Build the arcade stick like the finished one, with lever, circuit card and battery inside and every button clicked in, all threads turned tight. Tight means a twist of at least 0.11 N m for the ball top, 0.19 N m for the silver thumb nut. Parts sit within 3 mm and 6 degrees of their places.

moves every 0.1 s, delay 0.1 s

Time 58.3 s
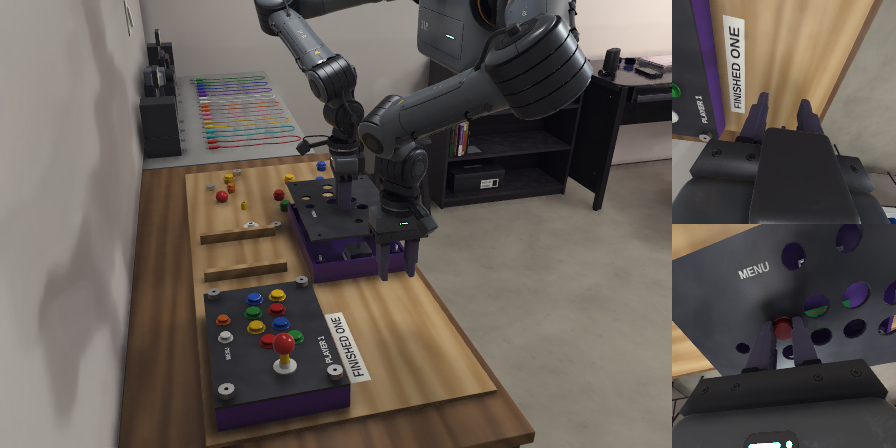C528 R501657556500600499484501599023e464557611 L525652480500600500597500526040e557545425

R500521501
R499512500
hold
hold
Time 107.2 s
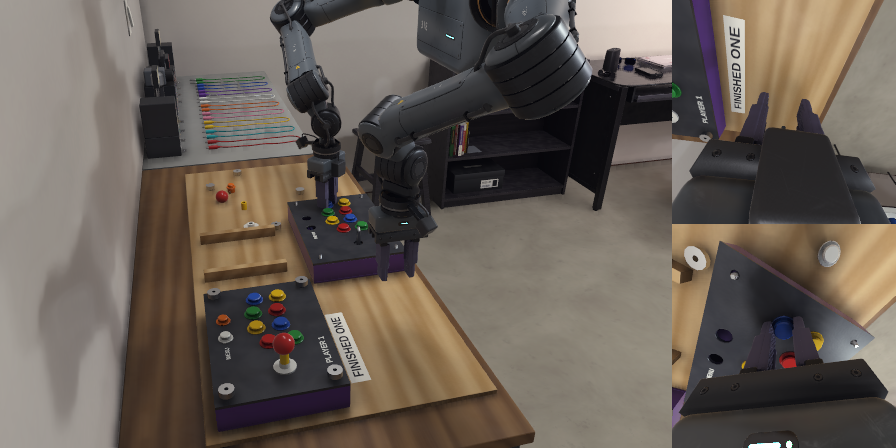C528 R491668587500600500557500582032e469567650 L525652480500600500597500526040e557545425

hold
R500498501
R499489503
R498480508
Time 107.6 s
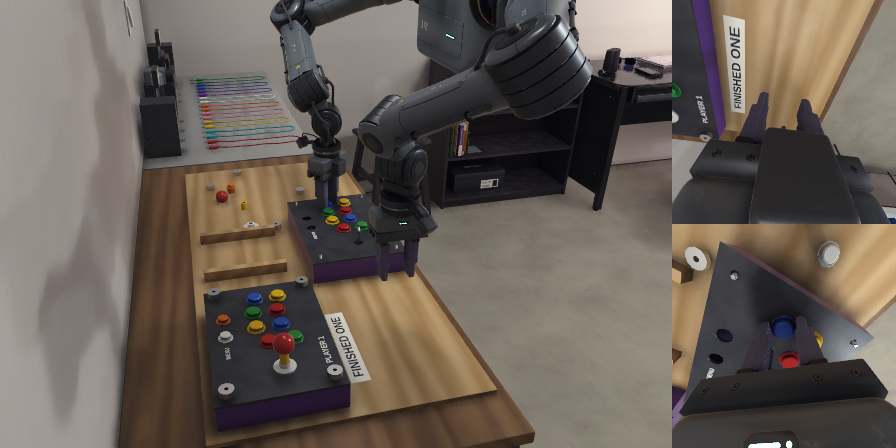C528 R491666588500600500557500582032e469566651 L525652480500600500597500526040e557545425

R496485524
R493495539e512485542
R492504546e518487547
R492510542e521492543
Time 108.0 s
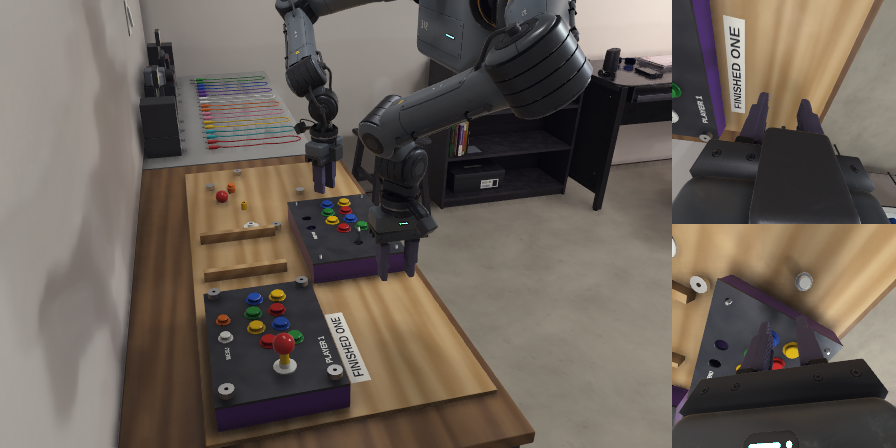C528 R487663605500600500557500582032e473560667 L525652481500600500597500526040e557545425

R496515529e517500527
R498517514e508503511
R499512504
hold
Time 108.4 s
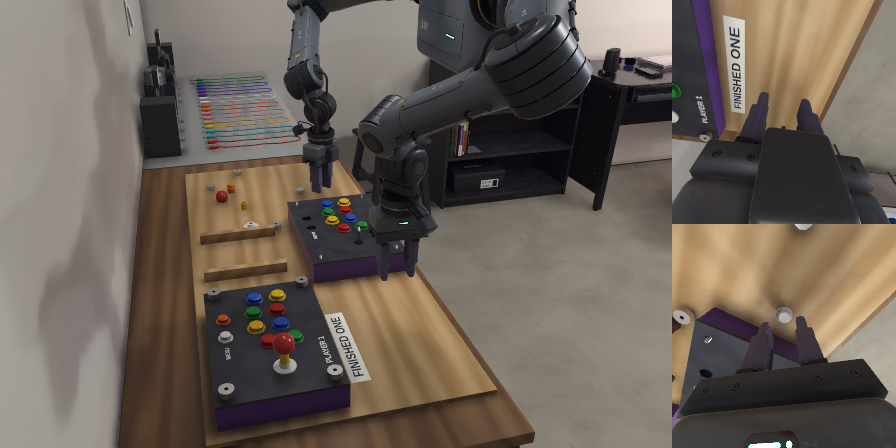C528 R486669611500600500557500582032e478560674 L525652480500600500597500526040e557545425

hold
hold
R499509500
R500519500
R501520500
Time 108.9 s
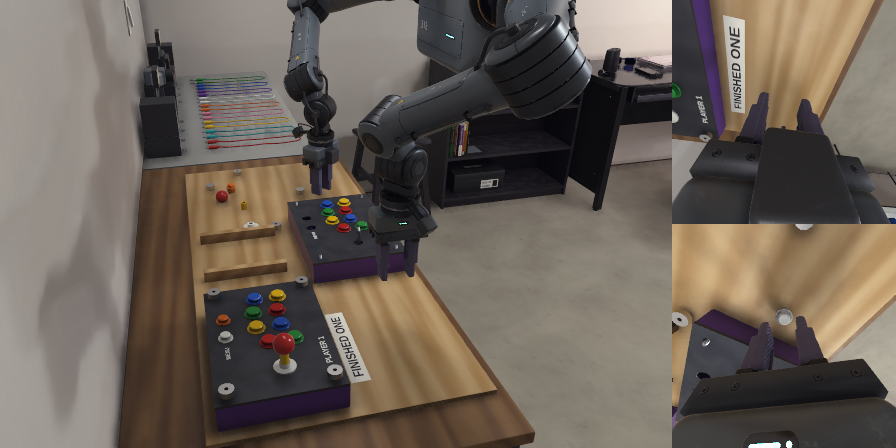C528 R486672611500600500557500582032e478562673 L525652481500600500597500526040e557545425

R500516500500500500479
R499509500
R500503500
hold
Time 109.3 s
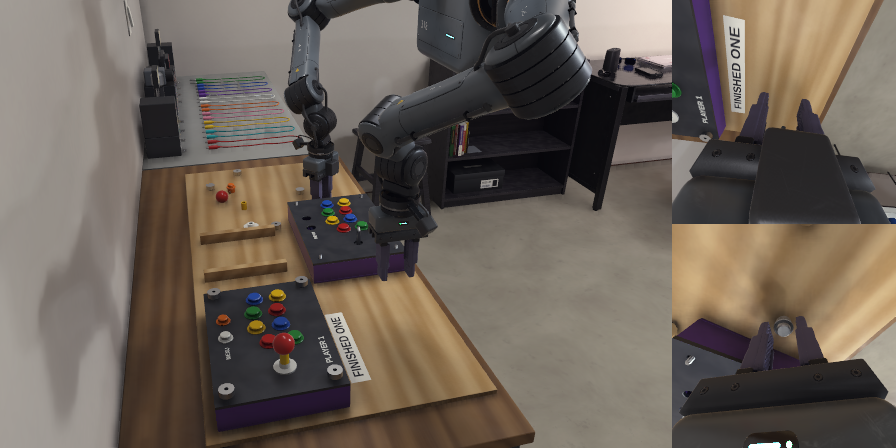C528 R486678611500600500557500582032e478565672 L525652480500600500597500526040e557545425

hold
hold
R500497499
R500485498500500500493
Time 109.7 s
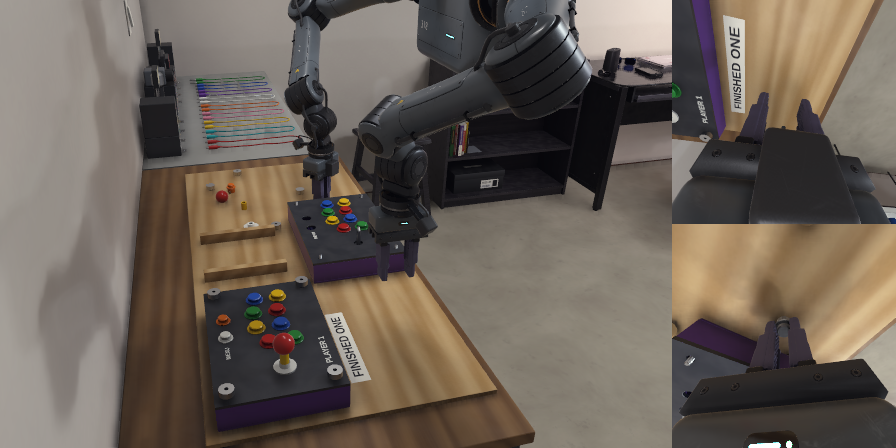C528 R486677611500600500557500582017e478565672 L525652480500600500597500526040e557545425

R499472493500500500504
R498463481
R497462468e480488474
R496473454e474494456
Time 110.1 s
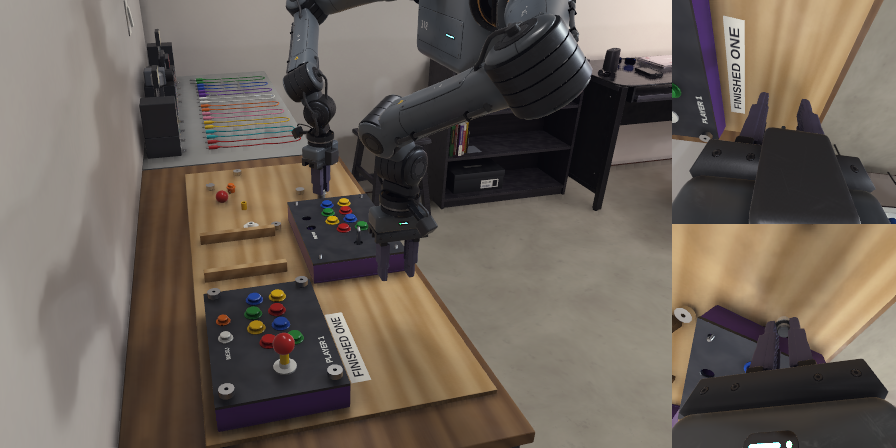C528 R486662603500600500557500582017e474559668 L525652481500600500597500526040e557545425

R495485445e475501446
R495492441e479503441
R495496441
R495500442
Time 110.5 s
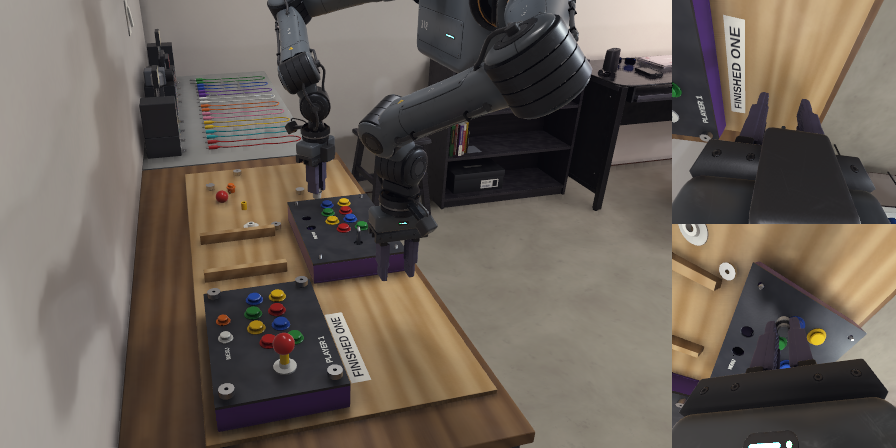C528 R484658581500600500557500582017e464560642 L525652480500600500597500526040e557545425

R496505445499500500500
R497511460
R498514476
R499510490
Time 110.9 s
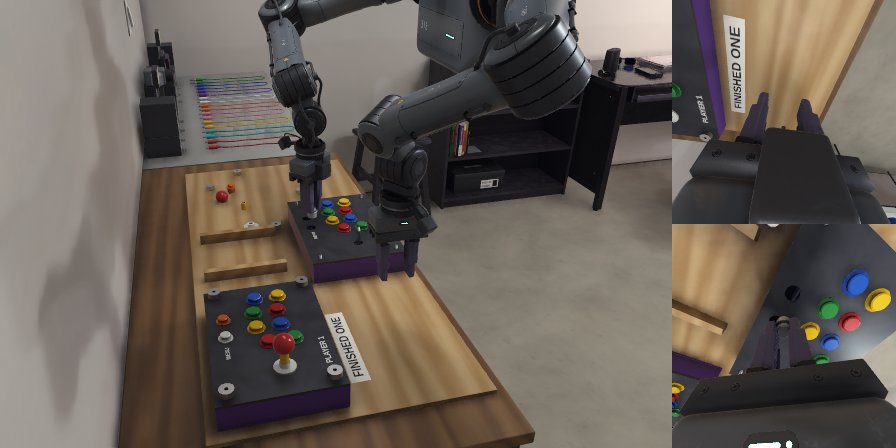C528 R482661560500600500557500582017e464565625 L525652480500600500597500526040e557545425

hold
hold
hold
R499502500
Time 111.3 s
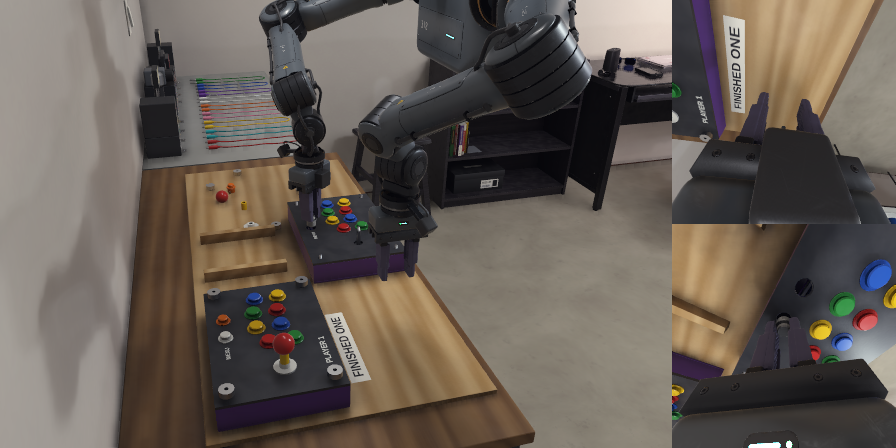C528 R482663559500600500557500582017e465565624 L525652481500600500597500526040e557545425

R499505501
R500509501
R500513500
R500515500
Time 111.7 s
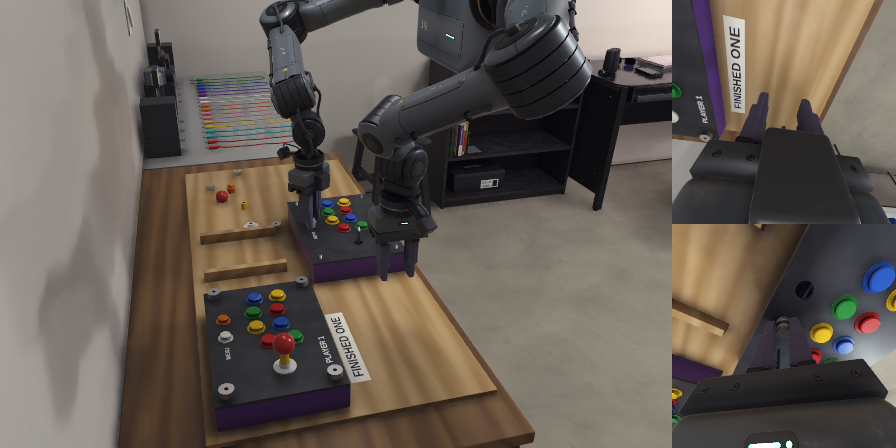C528 R482666559500600500557500582017e465567624 L525652480500600500597500526040e557545425

R500515500
R500511500
hold
hold
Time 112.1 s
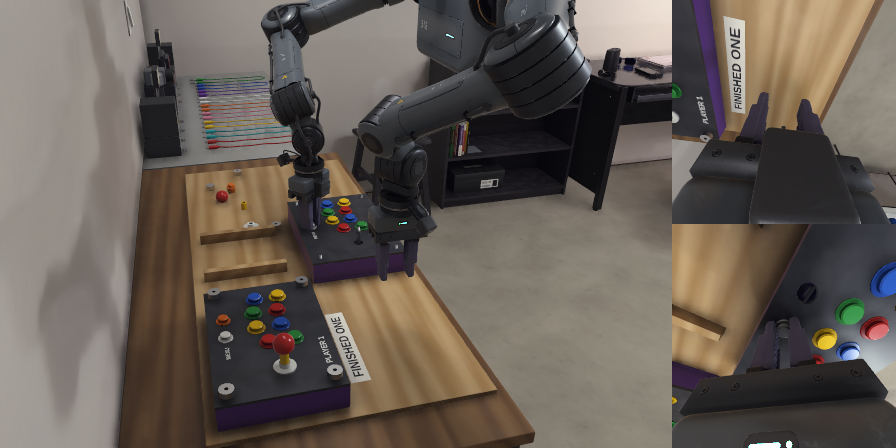C528 R482668559500600500557500582017e466568624 L525652481500600500597500526040e557545425

hold
R500505501
R500501501500500501510
R500500500500500500508
R500499500500500500500
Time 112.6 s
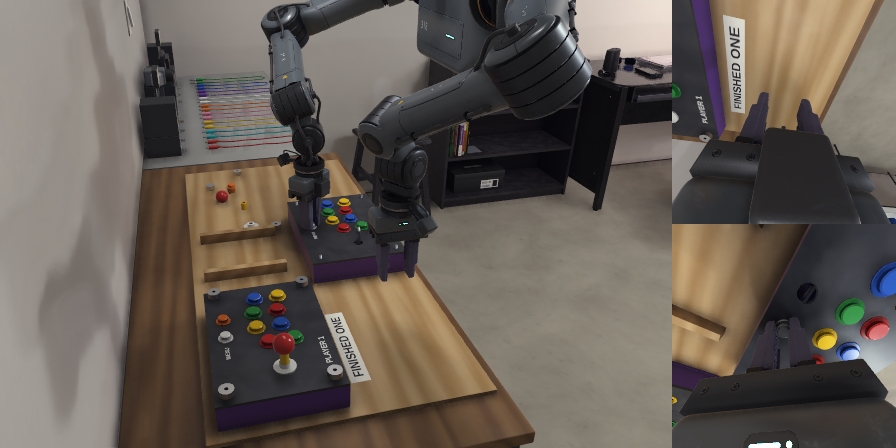C528 R482668559500600500557500582017e466568624 L525652480500600500597500526040e557546425

hold
R499498501
R494488507e495487507
R487479516e493481517
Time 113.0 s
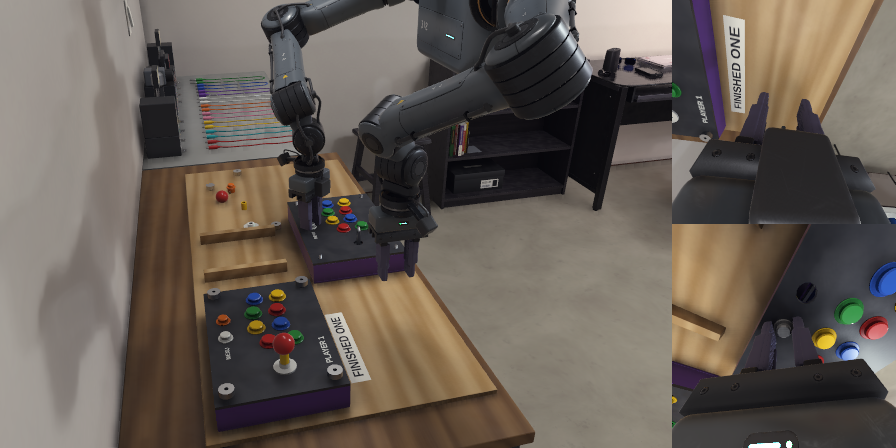C528 R481666560500600500557500582025e465566625 L525652480500600500597500526040e557545425

R475484532
R466495546
R461501552
R460503552500500500505
